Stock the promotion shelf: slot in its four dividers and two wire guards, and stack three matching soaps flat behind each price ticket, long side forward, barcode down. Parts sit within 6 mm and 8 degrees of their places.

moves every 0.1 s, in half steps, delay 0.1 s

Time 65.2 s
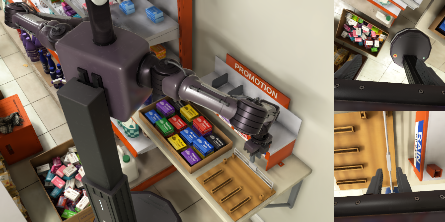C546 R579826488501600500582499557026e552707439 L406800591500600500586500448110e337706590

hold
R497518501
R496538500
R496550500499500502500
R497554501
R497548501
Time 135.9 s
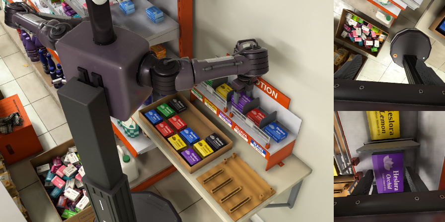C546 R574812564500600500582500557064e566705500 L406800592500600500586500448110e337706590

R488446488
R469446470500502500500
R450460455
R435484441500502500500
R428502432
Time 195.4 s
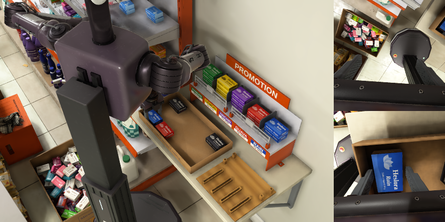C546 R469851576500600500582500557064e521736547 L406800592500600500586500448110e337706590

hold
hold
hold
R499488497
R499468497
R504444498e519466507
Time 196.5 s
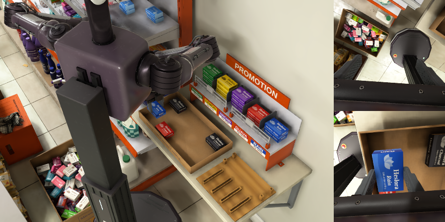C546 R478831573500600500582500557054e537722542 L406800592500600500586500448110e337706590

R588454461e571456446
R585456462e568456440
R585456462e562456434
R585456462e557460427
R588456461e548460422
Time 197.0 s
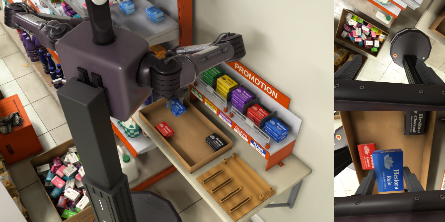C546 R502818563500600500582500557054e556710524 L406800592500600500586500448110e337706589

R588456461e544460417
R588454461e537466413
R586456460e529468411
R585456462
R585456462
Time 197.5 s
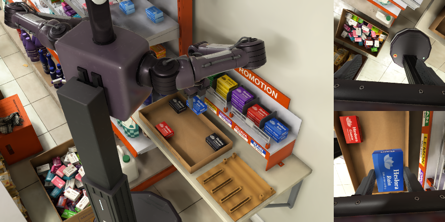C546 R526806552500600500582500558054e566700498 L406800592500600500586500448110e337706590

R587456463
R587456463
R588462461
R590472460
R593482460
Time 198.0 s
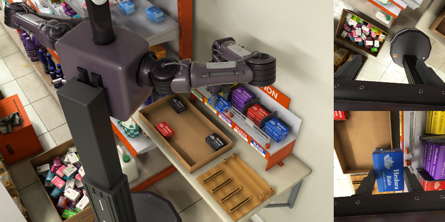C546 R551795542500600500582500557054e566699473 L406800592500600500586500448110e337706590

R595494461e491504456
R595500461e492504465
R595500461e493506473
R593502460
R594502458
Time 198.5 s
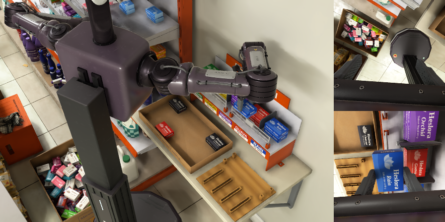C546 R577794531500600500582500557054e564701462 L406800592500600500586500448110e337706590

R591502459
R591502459
R581500464
R562498474
R538498483
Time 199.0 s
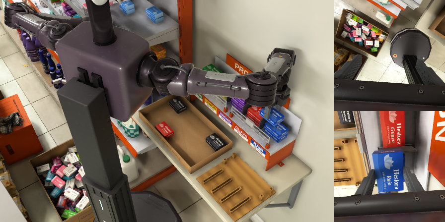C546 R602795521500600500582500557054e564702463 L407800591500600500586500448110e337706590

R514498492
hold
hold
R496496500500502500500
R497500501
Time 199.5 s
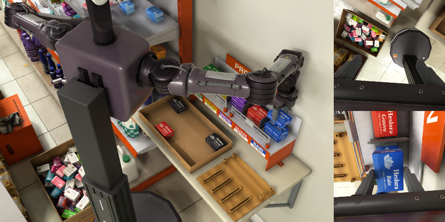C546 R606795519500600500582500557054e564702463 L406800591500600500586500448110e337706590

R496518500
R494534499
R495536497
R497528498
R497520498
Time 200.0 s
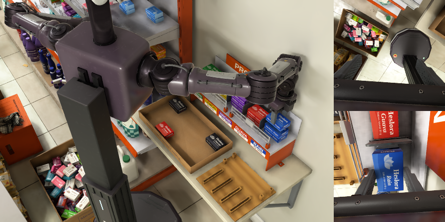C546 R605802519500600500582500557054e565703465 L406800592500600500586500448110e337706590

R497514498
R497508498
hold
hold
hold
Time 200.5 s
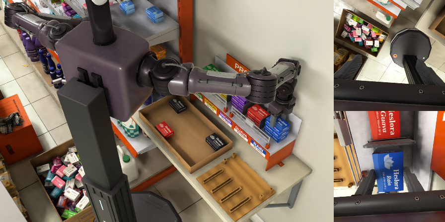C546 R605805519500600500582500557054e565703466 L406800591500600500586500448110e337706590

R497500498500502500510
hold
hold
hold
hold
hold
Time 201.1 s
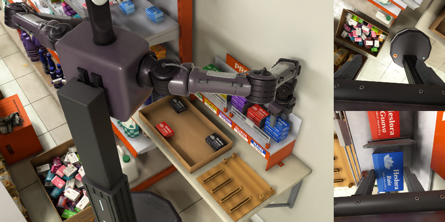C546 R605805519500600500583500556065e565703466 L406800591500600500586500448110e337706590

R497482501
R497454501
R476448505
R438464515
R410484524
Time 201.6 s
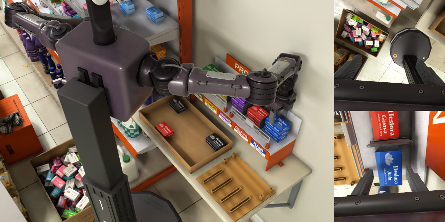C546 R602797520500600500583500556064e564703461 L407800591500600500586500448110e337706590

R399496529
R395504529
R395508529
R395510529500500500500
R395510529
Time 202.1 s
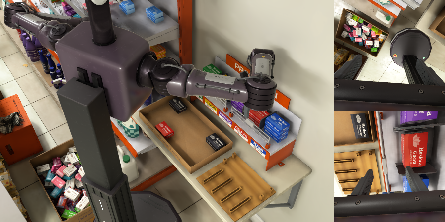C546 R574798529500600500583500556064e564704461 L406800592500600500586500448110e337706590

R398514528
R399524526e513494554
R401534526e514494564
R406540526e513504577
R406544526500502500500e508512586
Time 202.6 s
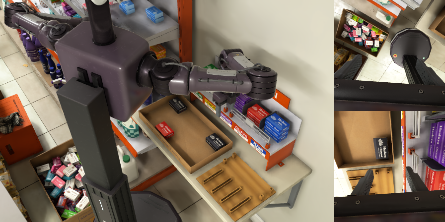C546 R546805537501600500583500556064e567704476 L406800592500600500586500448110e337706590

R406546526e505518594
R407546524e499522597
R407546524
R407546524
R409546525
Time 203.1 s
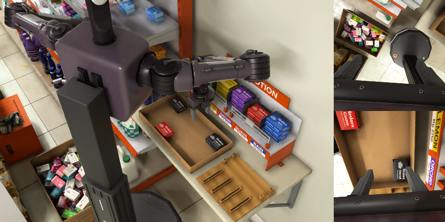C546 R520818544501600499583500555064e565711504 L406800592500600500586500448110e337706590

R409546525
R409546525e453548588
R409546525e444548583
R410546524502502501500e439550573
R419540520e442544559
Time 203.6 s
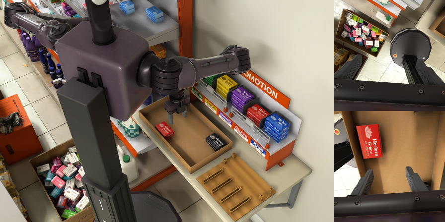C546 R494832552501600499583500555064e550726527 L406800592500600500586500448110e337706590

R437532516
R460520509
hold
hold
hold
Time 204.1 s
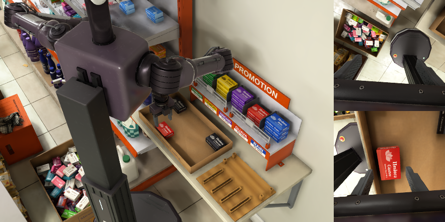C546 R482838555500600500584500554064e543731533 L406800592500600500586500448110e337706590

hold
hold
R502520497
R505540496
R505542496
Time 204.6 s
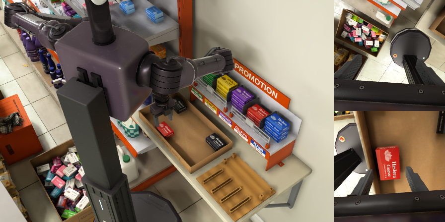C546 R483841555500600500584500555064e542733533 L406800592500600500586500448110e337706590

R502536497
R500534496
R499530497
R499516497
R501504498
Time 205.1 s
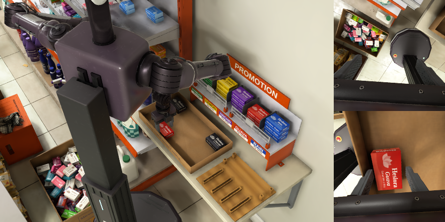C546 R483851555500600500584500555064e540738532 L406800592500600500586500448110e337706590

hold
hold
R500498496500498500487
hold
R501498498500500500500
hold
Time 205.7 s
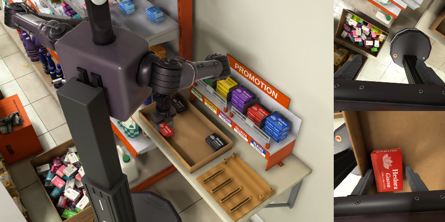C546 R483851555500600500583500555064e540738532 L406800592500600500586500448110e337706590

hold
hold
R501496498
R501480498e504486505
R501458498e511474504
